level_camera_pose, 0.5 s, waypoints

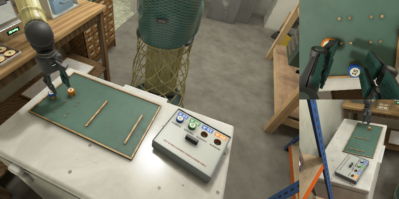R -346 590 607, 1 100 -1, -69 0 -72, 48. Base. Camera 694, 5 73 68, 100 -7 0
R414647402501600499431500428048 B500500500

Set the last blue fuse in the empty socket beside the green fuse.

R401648405500600500446500416048
